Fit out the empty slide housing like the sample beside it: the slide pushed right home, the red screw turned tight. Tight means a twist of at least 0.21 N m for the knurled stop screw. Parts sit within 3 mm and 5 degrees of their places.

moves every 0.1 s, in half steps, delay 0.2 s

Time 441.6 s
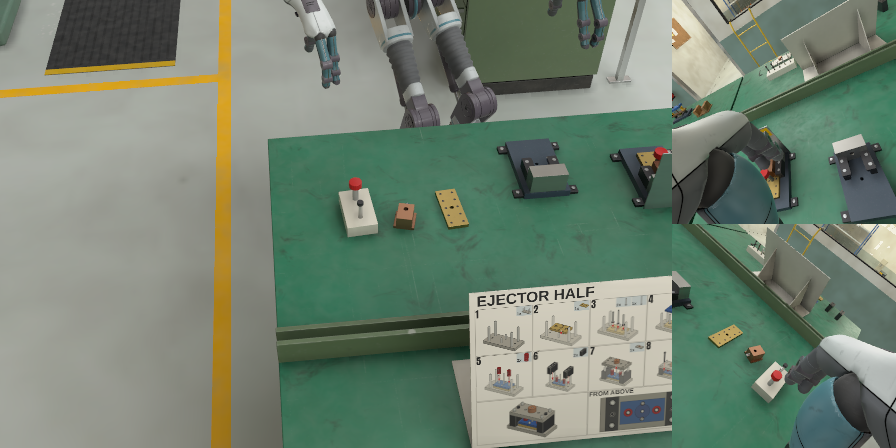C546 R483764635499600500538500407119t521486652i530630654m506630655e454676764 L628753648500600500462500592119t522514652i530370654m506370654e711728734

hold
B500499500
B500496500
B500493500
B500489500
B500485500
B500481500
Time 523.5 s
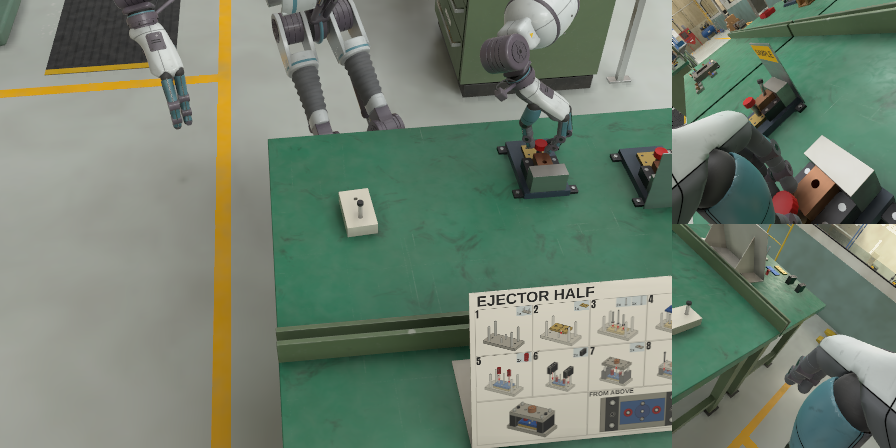C546 R403764602499600500538500407119t521486652i530630654m506630655e375677732 L614809611500600500404500528021t522465653i534425653m509423654e646737714

L504500502499604502500e556526594
L504500500497602501500e545520585
L506498501497592503500e530510564
L507498499498580504500
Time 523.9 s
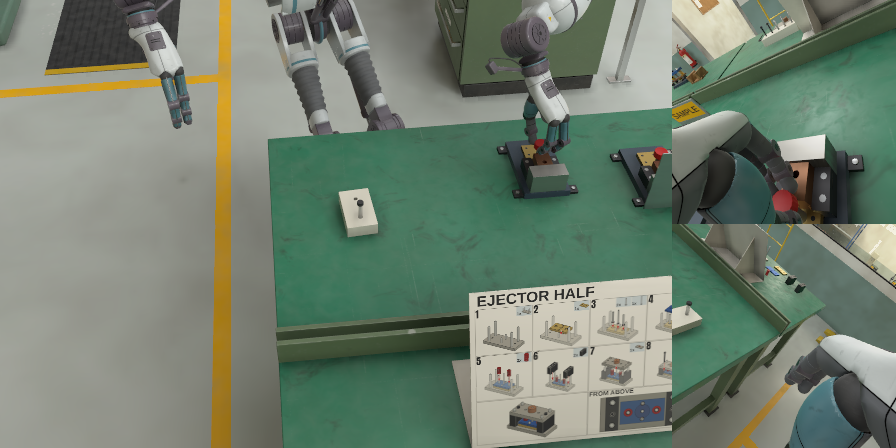C546 R403764602499600499538500407119t521486652i530630654m506630655e375677732 L613809612501600501449499586019t523463653i534426653m508423654e657740731

L507498499498574504500t499471490i498512496
L507498499497570501500e511524518
L506498496497568501500
L506498496499568502500e503526495
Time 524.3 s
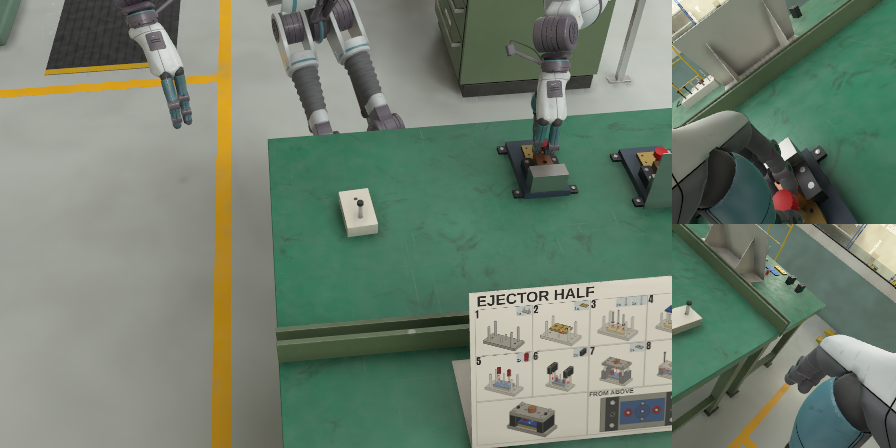C546 R403764602499600500538500407119t521486652i530630654m506630655e375677732 L613809612500600501506499600018t524463653i534426654m508423654e662744741

L506498496499568502500e500524485
L507498494499570502500
L507498494500572500500t497471490e490538460
L507498494500578500500e482534448
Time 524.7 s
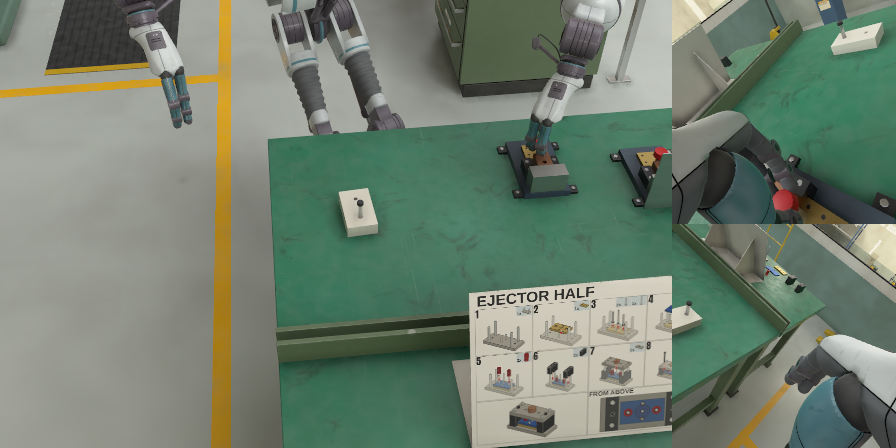C546 R404764602499600499538500407119t521486652i530630654m506630655e375677732 L613809612501600500553500585018t524463653i534425654m508423654e663749741

L505498494500584500500e473532430
L505498494500592500500e462522416
L505498494502600501500e448514403
L503498493503604499500t496473490i497513495m500514494e436510395
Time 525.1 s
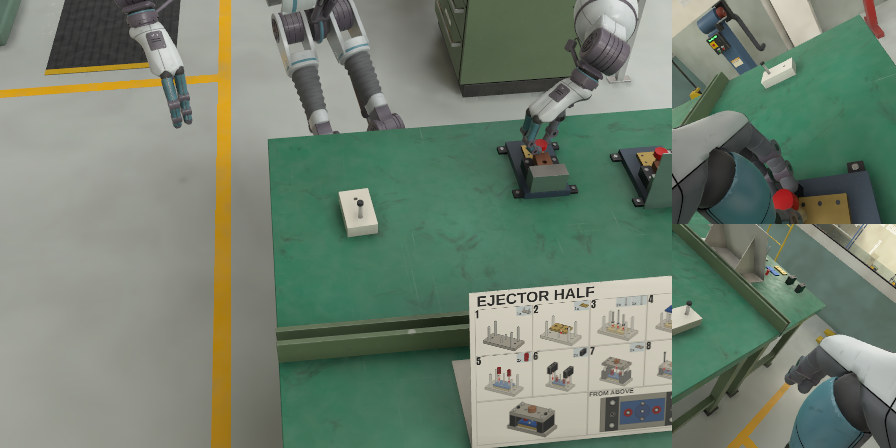C546 R403764602499600499538500407119t521486652i530630654m506630655e375677732 L614809612500600500587500549018t524462653i534425654m508423654e660756731

L501498494501604498500e430502395
L501498494501604498500
L501498494502604496500e423490409
L498498495502590496500t498487496i499507498m500508497e434482428
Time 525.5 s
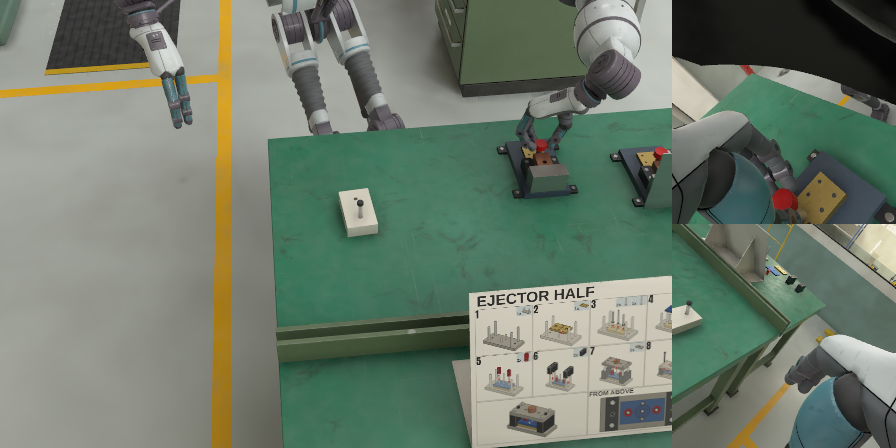C546 R404764602499600500538500407119t521486652i530630654m506630655e375677732 L614809612499600499595501468018t523461653i534424654m509421654e649759711

L498498495502566496500t501500500i500500501m500501500e451470453
L497498497501538498500t501501500i500499500m500501500
L497498497501516498500m500500499
Lt500500499i499500499m500500499
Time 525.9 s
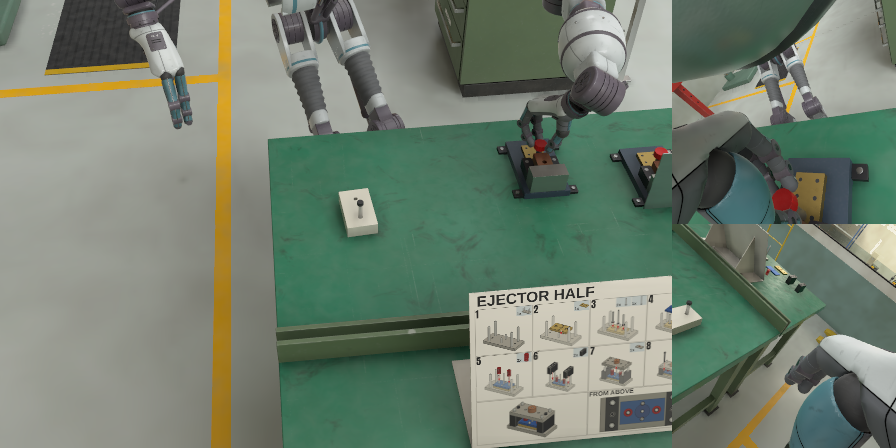C546 R404764602499600500538500407119t521486652i530630654m506630655e375677732 L614809612499600500562500422021t523463653i535423655m509420655e636756697

Lt500501500i500499500m500499500
Lt499505500i500495500m500495500
Lt499509500i499491500m500491500
L500500500t499507500i499490500m500493500
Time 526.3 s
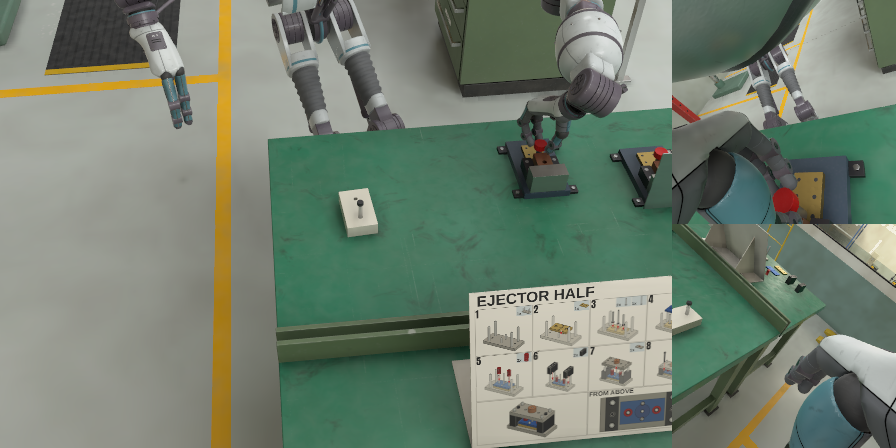C546 R404764602499600500538500407119t521486652i530630654m506630655e375677732 L614809612500600500559500419024t523464653i534421654m509419654e635755695

Lt499503500i499495500m500498500
L502500501500492500500i500499500e505494504
L500498500500478500500i500502500e511492514
L500496500500452500500
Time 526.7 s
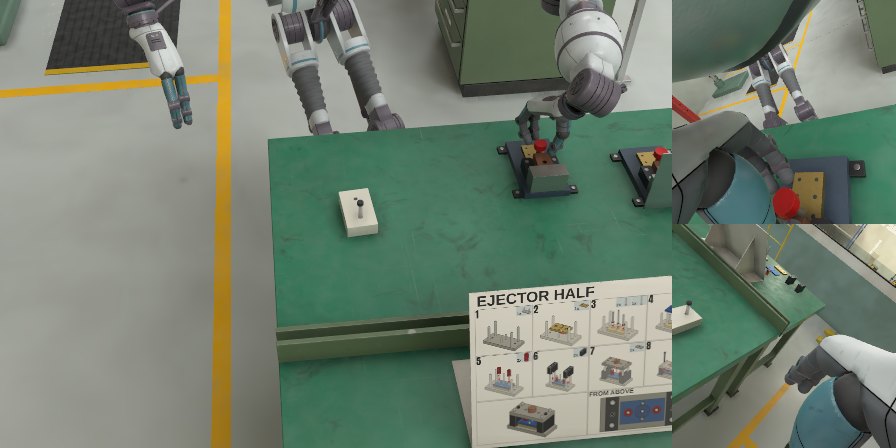C546 R404764602499600500538500407119t521486652i530630654m506630655e375677732 L614809612500600500560500420040t522472653i533411654m509412654e634755695

L502496501500422500500
L503502503499402502500e569506576
L504500502499396502500
L502498501498396504500e571494599
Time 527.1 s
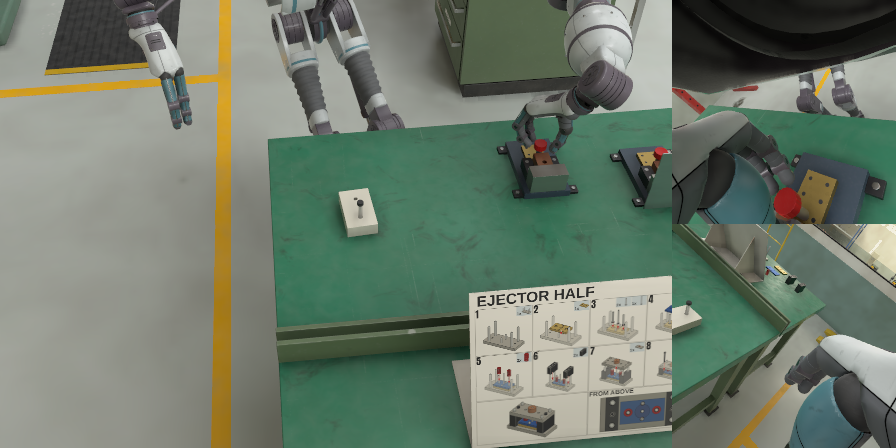C546 R403764602499600500538500407119t521486652i530630654m506630655e375677732 L614809612501600501583499444038t522471653i533413654m509413654e640755701

L497498501497396503500
L499498502497398503500e559484602
L499498502497404503500
L500498500497410503500e536466580
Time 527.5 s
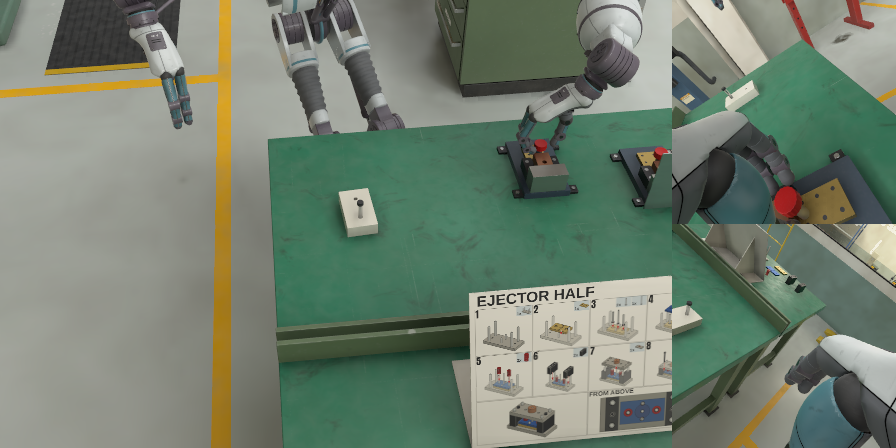C546 R404764602499600500538500407119t521486652i530630654m506630655e375677732 L614809612501600501597498526038t522471653i533413654m509413654e654754720

L500498500497420503500
L499500502497428501500e511450552
L499504502497432501500
L498498499496434500500
